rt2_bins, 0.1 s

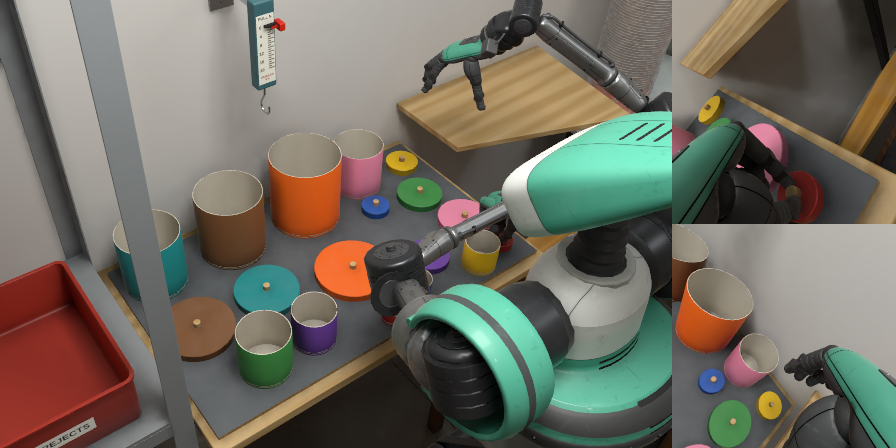R 521 -243 324, -1 0 -100, 94 33 -1, 96, tips 15 -12 123, 21 106 124, 4 106 125, -13 107 122, -28 104 102. L 364 -285 49, -1 -1 -100, -88 47 0, 2, tips 15 -33 124, 16 -56 126, 6 -44 70, -10 -40 61, -21 -40 56. Base. Camera -294 696 1111, 57 -46 -68, -61 -79 3

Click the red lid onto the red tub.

0 128 128 128 128 128 128 0 128 128 128 128 128 128 128 128 128 128 128 128 128 128 128 128 129 144 128 128 128 255 128 128 128 128 128 128 128 128 127 128 128 127 128 128 127 128 128 128
